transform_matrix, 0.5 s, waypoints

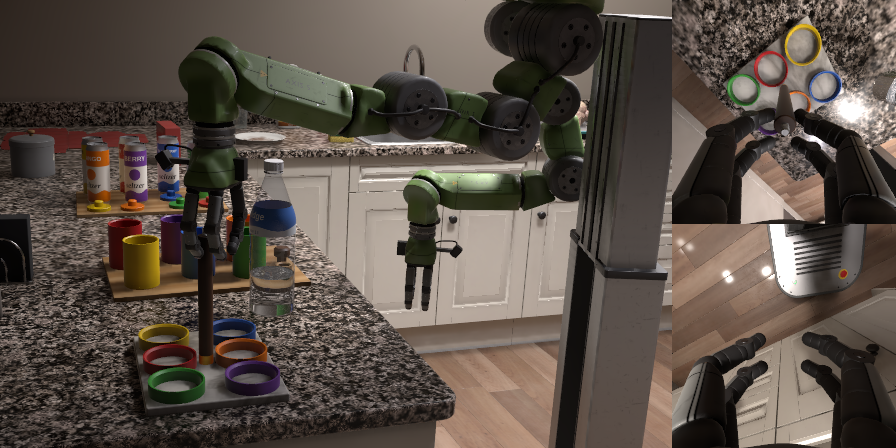R 246 -199 809, 0 0 -100, 12 99 0, 40, tips 18 -28 147, 18 28 146, -18 28 146, -18 -28 146. L 593 437 1110, 0 0 -100, -29 -96 0, 19, tips 18 18 147, 18 -18 147, -18 -17 147, -18 16 146. Base. Camera 388 1614 1471, 3 -96 -26, -100 -3 3
right matrix: -0.992 0.122 0.003 0.246 0.122 0.992 -0.004 -0.199 -0.003 -0.003 -1.000 0.809; gripper: 0.040; thumb: 0.018 -0.028 0.147; index: 0.018 0.028 0.146; middle: -0.018 0.028 0.146; ring: -0.018 -0.028 0.146
left matrix: 0.957 -0.292 -0.004 0.593 -0.292 -0.957 -0.001 0.437 -0.004 0.003 -1.000 1.110; gripper: 0.019; thumb: 0.018 0.018 0.147; index: 0.018 -0.018 0.147; middle: -0.018 -0.017 0.147; ring: -0.018 0.016 0.146
base: 0.000 0.000 0.000

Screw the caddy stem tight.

right matrix: -0.993 0.118 0.001 0.246 0.118 0.993 -0.005 -0.199 -0.001 -0.005 -1.000 0.809
left matrix: 0.355 -0.935 -0.004 0.604 -0.935 -0.355 0.001 0.448 -0.002 0.003 -1.000 1.110; gripper: 0.001; thumb: 0.018 0.002 0.140; index: 0.018 0.005 0.137; middle: -0.018 0.002 0.138; ring: -0.018 -0.004 0.138
